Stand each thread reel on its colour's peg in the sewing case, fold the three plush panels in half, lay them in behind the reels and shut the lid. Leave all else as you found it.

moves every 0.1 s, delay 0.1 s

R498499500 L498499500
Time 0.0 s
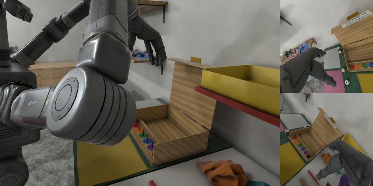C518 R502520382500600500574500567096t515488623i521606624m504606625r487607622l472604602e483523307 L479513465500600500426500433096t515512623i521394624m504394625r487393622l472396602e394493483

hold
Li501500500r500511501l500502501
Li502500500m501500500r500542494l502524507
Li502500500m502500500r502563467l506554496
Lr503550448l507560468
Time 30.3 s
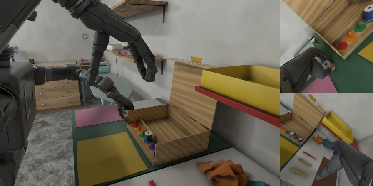C518 R490520338500600500593500537096t515488623i521606624m504606625r487607622l472604602e447523275 L480613481501600500401501484025t515474624i524434626m506434625r490460561l479460555e392555524

hold
hold
Lr500499498l500499499
hold
hold
Lr499499499l500499499
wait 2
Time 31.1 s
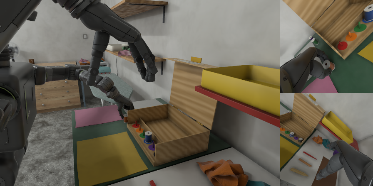C518 R490520338500600500593500537096t515488623i521606624m504606625r487607622l472604602e447523275 L480613481501600500401501484025t515474624i524434626m506435625r490459557l479459552e392555524

Lr500498499
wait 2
L497488499
L494476498
L491465496
L489461492500499500500
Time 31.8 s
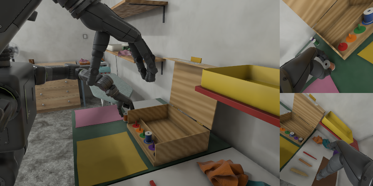C518 R490520338500600500593500537096t515488623i521606624m504606625r487607622l472604602e447523275 L480610480501600500401501484025t515474624i524434626m506435625r490457556l478458551e392553524

L490458482500498501500e506481500
L492460471499498501500e516481496
L498468464499498501500e526484492
L504479462500498501500
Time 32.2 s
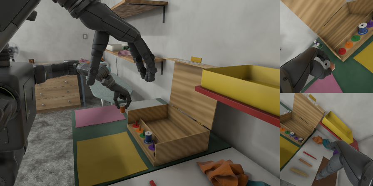C518 R490520339500600500593500537096t515488623i521606624m504606625r487607622l472604602e447523275 L476595475501600500402501482025t515474624i524434626m506435625r490457556l478458551e393546524

L516490464500498500500
L527498466500498500500
L535504470500498500500
L538507474500498500500
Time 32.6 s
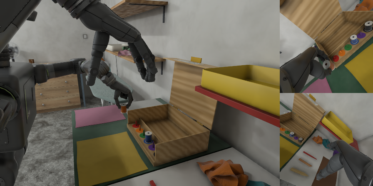C518 R490520338500600500593500537096t515488623i521606624m504606625r487607622l472604602e447523275 L481588459500600500402500479025t515474624i524434626m506435625r490457556l478458551e408544517

L537513481e533505475
L532519487500499499500e525507479
L524521494
L516519498
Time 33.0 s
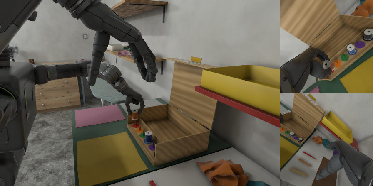C518 R491520338500600500593500537096t515488623i521606624m504606625r487607622l472604602e447523275 L495593450499600500403499477024t515474624i524434626m506435625r490457556l478458551e422546507

L508510501
hold
hold
hold
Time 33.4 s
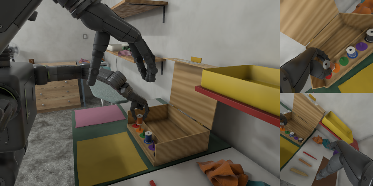C518 R490520338500600500593500537096t515488623i521606624m504606625r487607622l472604602e447523275 L500598449500600500403500477024t515474624i524434626m506435625r490457556l478458551e424549504

hold
Lt500488497i499507498
L498500501
hold
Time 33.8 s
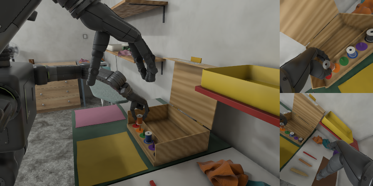C518 R490520338500600500593500537096t515488623i521606624m504606625r487607622l472604602e447523275 L500598449500600500403500477024t515474624i524434625m506435625r490457556l478458551e424549504

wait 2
L499499500
L499501499
L499503499
L499505500
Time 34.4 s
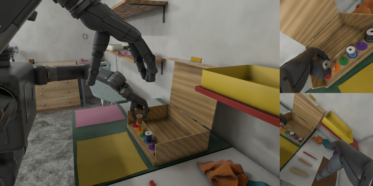C518 R490520338500600500593500537096t515488623i521606624m504606625r487607622l472604602e447523275 L500599449500600500403500477024t514474624i524434625m506435625r490457556l478458551e424550504

L499505500
L498505500
L498505500
L499505501
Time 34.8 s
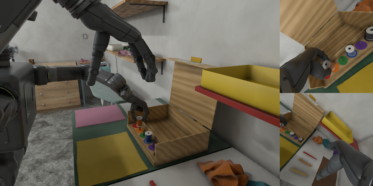C518 R490520338500600500593500537096t515488623i521606624m504606625r487607622l472604602e447523275 L500601448500600500403500477024t514474624i524434625m506435625r490457556l478458551e424551504

L499506501
L499506500
L498505500
L498505500
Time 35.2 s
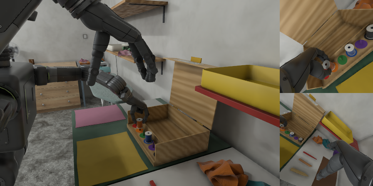C518 R490520338500600500593500537096t515488623i521606624m504606625r487607622l472604602e447523275 L500604448500600500403500477024t514474624i524434625m506435625r490457556l478458551e424552504

L498505501
L499505501
L499505500
L498505500
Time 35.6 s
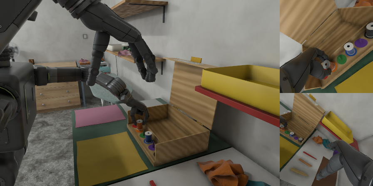C518 R490520338500600500593500537096t515488623i521606624m504606625r487607622l472604602e447523275 L500606448500600500403500477024t514473624i524434625m506434625r490457556l478458551e424554504

L498504500
L498503501
hold
hold
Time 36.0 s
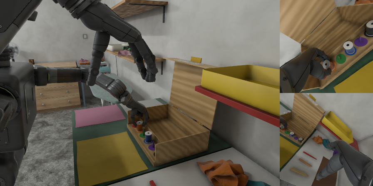C518 R491520338500600500593500537096t515488623i521606624m504606625r487607622l472604602e447523275 L500608448500600500403500477024t514473624i524434625m506434625r490457556l478458551e424555504

hold
L498499500t501494499i499504499m500503499
L497498500t500499500i500501500m500501500
Lt500501500i500499500m500499500
Lt500502500i500499500m500499500
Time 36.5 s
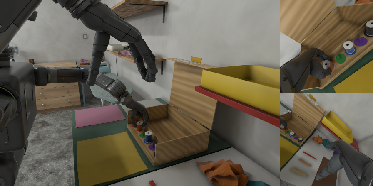C518 R490520338500600500593500537096t515488623i521606624m504606625r487607622l472604602e447523275 L500608448500600500403500476026t515474624i524432626m506433626r490457556l478458551e424555504

L498498500t500503500i500499500m500499500
Lt500503500i500498500m500498500
Li500498499m500497499
hold
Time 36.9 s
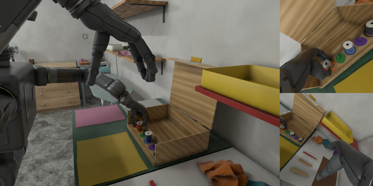C518 R490520338500600500593500537096t515488623i521606624m504606625r487607622l472604602e447523275 L499608448500600500403500476032t515477624i524429626m506430626r490457556l478458551e424555504

Lt500501500m500499500
Lr500502502l500501501
Lr500501504l500501503
L499495501t500506500i500495501m500494500r500503505l500501503
L499487501r500501506l501501505e501490501
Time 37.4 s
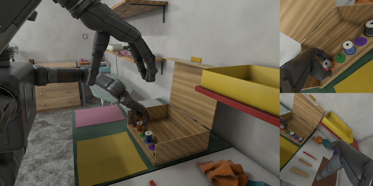C518 R490520338500600500593500537096t515488623i521606624m504606625r487607622l472604602e447523275 L499608448500600500403500477034t514478624i524428625m506429626r490458558l478459552e424555504

L499477500i500496500
L499470500r500500504l500500503
L499468501500502500500t501501500l500500502
L499471502500507500500r500500502
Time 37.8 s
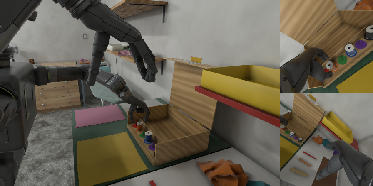C518 R490520338500600500593500537096t515488623i521606624m504606625r487607622l472604602e447523275 L499600448500600500403500476045t514483624i524423625m506423626r490460564l478460557e424550504

L500475504500511500500
L501477507500512500500l501500501
L503478510500512500500
L504479512500512500500
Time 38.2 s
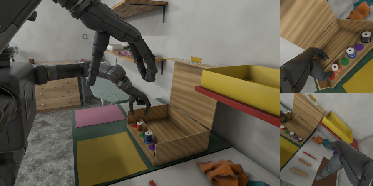C518 R490520338500600500593500537096t515488623i521606624m504606625r487607622l472604602e447523275 L500590450500600500401500489046t515483624i524423625m506423626r490460566l479460559e422546507

L505481514500513500500e492490507
L506483516500513500500l500501500
L506486519500512500500
L507489520499512499500
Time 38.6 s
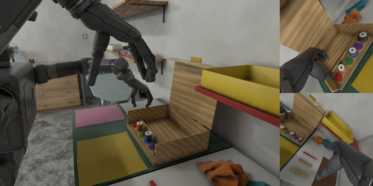C518 R490520338500600500593500537096t515488623i521606624m504606625r487607622l472604602e447523275 L502584454500600500400500504046t515483624i524423625m506423626r490460566l479460559e419542509

L507493520499511499500
L506496517500509500500
L503497510500505500500
hold
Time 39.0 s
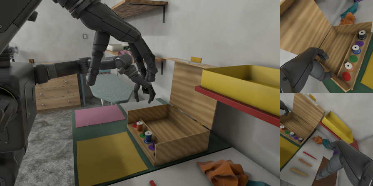C518 R490520338500600500593500537096t515488623i521606624m504606625r487607622l472604602e447523275 L506580462500600500402500521046t515483624i524423625m506423626r490460566l479461559e417542511

L499499501
hold
hold
hold
B506506500
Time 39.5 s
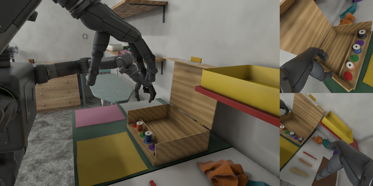C518 R490520338500600500593500537096t515488623i521606624m504606625r487607622l472604602e447523275 L507580463500600500403500523046t515483624i524423625m506423626r490460566l479461559e417543511

B516516500
B527527499
B536535499
B540539500
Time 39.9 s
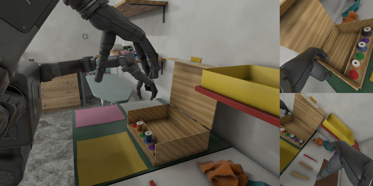C518 R494520348500600501593500537096t515488623i521606624m504606625r487607622l472604602e450523283 L510579472501600500403501523046t515483624i524423625m506423626r490460566l479461559e420543519

B540539500
B536536500
B529529499
B519518500
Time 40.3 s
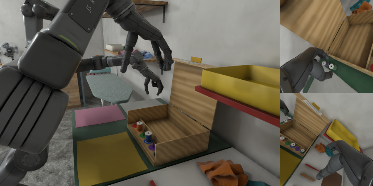C518 R504520368499600500593501537096t515488623i521606624m504606625r487607622l472604602e459523304 L520580493500600499403500523046t515483624i524423625m506423626r490460566l479461559e430543540

hold
hold
hold
hold
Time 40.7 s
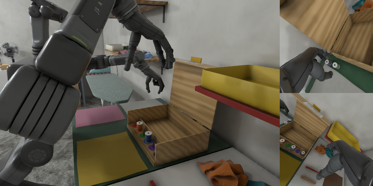C518 R505520373500600500593500537096t515488623i521606624m504606625r487607622l472604602e462524310 L522579498500600500403500523046t515484624i524423625m506423626r490460566l479461559e433542546

hold
hold
hold
hold
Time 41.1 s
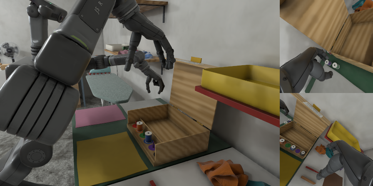C518 R506520374500600500593500537096t515488623i521606624m504606625r487607622l472604602e462523310 L522580498500600500403500523046t515484624i524423625m506423626r490460566l479461559e433543546

hold
hold
hold
hold
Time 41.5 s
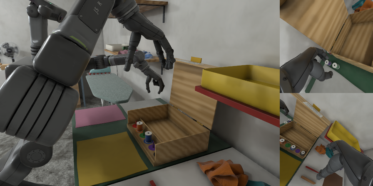C518 R506520373500600500593500537096t515488623i521606624m504606625r487607622l472604602e462523310 L522580498500600500403500523046t515483624i524423625m506423626r490460566l479461559e433543546

hold
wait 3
L503506501500502500500i500499500
L507514502500504500500
L511523502500506500500
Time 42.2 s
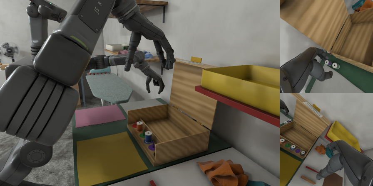C518 R506520373500600500593500537096t515488623i521606624m504606625r487607622l472604602e462523310 L522580498500600500403500523046t515484624i524423625m506423626r490460566l479461559e433543546

L513527502500507500500
L512530503500508500500
L510530502500508499500
L506531502500506499500
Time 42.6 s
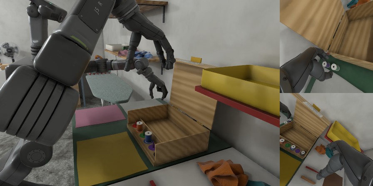C518 R506520373500600500593500537096t515488623i521606624m504606625r487607622l472604602e462523310 L528591498499600500406499533046t515484624i524422625m506423626r490460566l479461559e436549543

L504531502500505499500
L502532502e502514496
L502530502e501512496
L500525501e501510497
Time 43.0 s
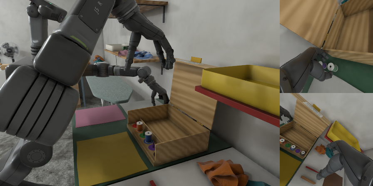C518 R506520373500600500593500537096t515488623i521606624m504606625r487607622l472604602e462523310 L531604499500600500408500540046t515484624i524422625m506423626r490460566l479461559e437556541

L499518501
L499509500
L499502500
hold
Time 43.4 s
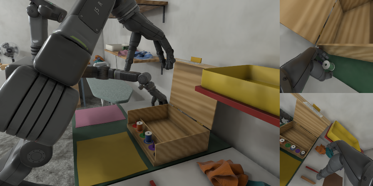C518 R506520373500600500593500537096t515488623i521606624m504606625r487607622l472604602e462523310 L531612499500600500408500540046t515484624i524422625m506423626r490460566l479461559e437559540

hold
Lt500495500i500505500m500505500
hold
Lt500495500i500505500m500505500
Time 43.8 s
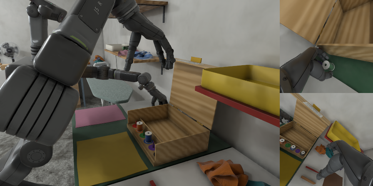C518 R506520373500600500593500537096t515488623i521606624m504606625r487607622l472604602e462523310 L531612499500600500408500540041t515481624i524425625m506425626r490460566l479461559e437559540

Lt500496500i500505500m500505500
Lt500496500i500504500m500505500
Lt500496500i500504500m500505500
Lt500496500i500504500m500505500
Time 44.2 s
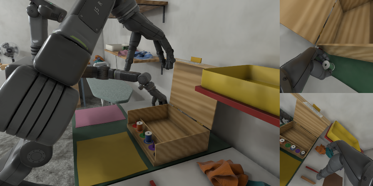C518 R506520373500600500593500537096t515488623i521606624m504606625r487607622l472604602e462523310 L531612499500600500408500540030t515476624i524431625m506432626r490460566l479461559e437559540

Lt500496500i500504500m501503500
Lt499501500i500504500m501500499
Li500505500m500500499
Lt500497499i499500500m500503499
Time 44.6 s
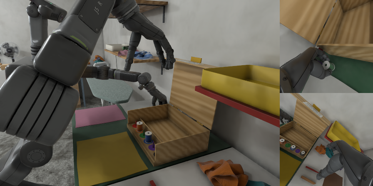C518 R506520373500600500593500537096t515488623i521606624m504606625r487607622l472604602e462523310 L531612499500600500408500540027t515476625i524435625m507433626r490460566l479461559e437559540

Lt501491498i499500499m500505499r500500499
Lt501488498i499501499m500505499r500500497l500500498
Li500503499l501500497
Lt500491498m499506498r500500497
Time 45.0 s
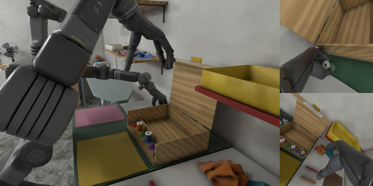C518 R506520373500600500593500537096t515488623i521606624m504606625r487607622l472604602e462523310 L531612499500600500408500540025t516474624i523435625m507433626r490460564l479461558e437559540

Li500504499r500500497l501499497
Lr500500497
hold
Lt500490498r500500497l500500498
Ll500500498
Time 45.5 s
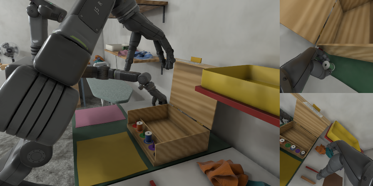C518 R506520373500600500593500537096t515488623i521606624m504606625r487607622l472604602e462523310 L531612499500600500408500540025t515474624i524435625m506434626r490460560l479460555e437559540

Lr500499497l500500498
Ll500499499
Lm500507498l500499499
Lt500489498i499504499r499499499
Ll500499499
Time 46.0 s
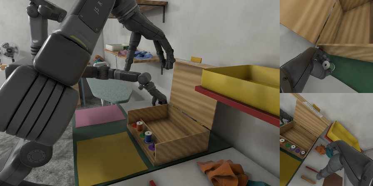C518 R506520373500600500593500537096t515488623i521606624m504606625r487607622l472604602e462523310 L531612499500600500408500540025t515474624i524435625m506434626r490459557l479460552e437559540

Lr500499499
Lr500498499
Lt500488497m500507497
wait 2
L498488501
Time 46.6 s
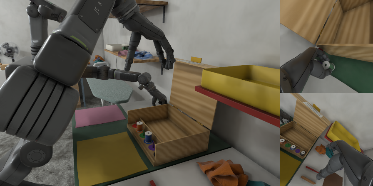C518 R506520373500600500593500537096t515488623i521606624m504606625r487607622l472604602e462523310 L531612499500600500408500540024t515474625i523435625m506434625r490457556l478459551e437559540

L497476501
L494465500
L490462497
L486459493500497500500
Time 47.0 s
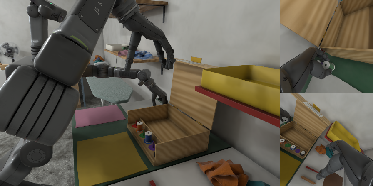C518 R506520373500600500593500537096t515488623i521606624m504606625r487607622l472604602e462523310 L530605499500600500408500540024t515474625i523435625m506434625r490457556l478459551e437556541

L481461488500493501500
L476464482500491501500e493478508
L474468476500491500500e495479506
L474476473500491500500e498484502
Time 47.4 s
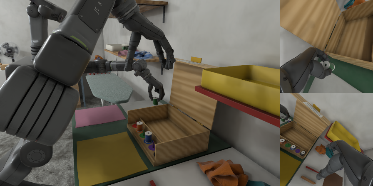C518 R506520373500600500593500537096t515488623i521606624m504606625r487607622l472604602e462523310 L523590495500600500405500532024t515474625i523435625m506434625r490457556l478459551e434548545

L476485471500491501500e503490498
L480493468500491501500e508493494
L484498465500491501500e513495490
L488499460500491500500e519495484
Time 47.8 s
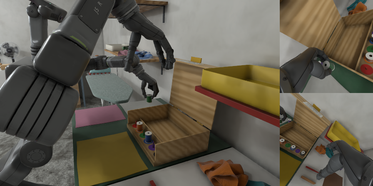C518 R506520373500600500593500537096t515488623i521606624m504606625r487607622l472604602e462524310 L513583483500600500402500520024t515474625i523435625m506434625r490457556l478459551e434543545

L490499456500491500500e524495478
L492500453500491500500e528496472
L493500454500491500500e528496469
L494501456500491500500e527496467
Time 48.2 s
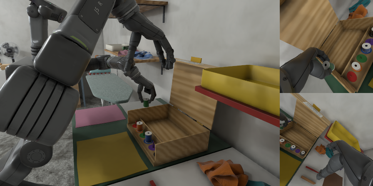C518 R506520373500600500593500537096t515488623i521606624m504606625r487607622l472604602e462523310 L509583466500600500400500507024t515474625i523435625m506434625r490457556l478459551e443541536

L495501457500492500500
L496507458500493500500
L496514459500493500500
L497522465500494500500
